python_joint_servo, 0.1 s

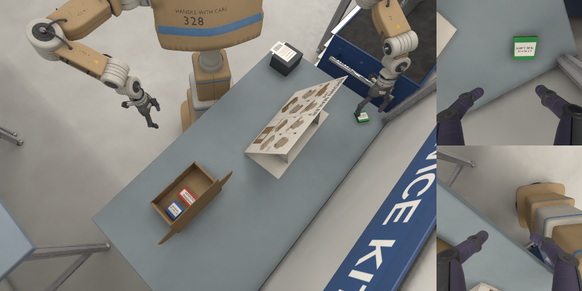R joints 100 52 -119 122 -59 -4 -14, 314 -277 123, 3 18 -98, -99 16 0, 66, tips 0 -42 146, 0 41 147. L joints 95 68 -124 60 -44 16 3, 436 632 117, 34 1 -94, -4 100 0, 82, tips 0 50 146, 0 -49 146. Torso joints 627. Base. Camera 835 -85 1049, -35 5 -93, 16 99 -1
right.servo_j([1.740, 0.916, -2.078, 2.138, -1.023, -0.068, -0.250])
right.gripper.move(0.066)
right.move_thumb(0.000, -0.042, 0.146)
right.move_index(0.000, 0.041, 0.147)
left.servo_j([1.663, 1.187, -2.163, 1.048, -0.766, 0.274, 0.051])
left.gripper.move(0.082)
left.move_thumb(0.000, 0.050, 0.146)
left.move_index(0.000, -0.049, 0.146)
torso.move(0.627)
base.move(0.000, 0.000, 0.000)

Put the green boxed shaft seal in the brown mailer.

right.servo_j([1.739, 0.915, -2.078, 2.136, -1.023, -0.068, -0.251])
left.servo_j([1.668, 1.299, -2.145, 1.008, -0.801, 0.323, -0.094])
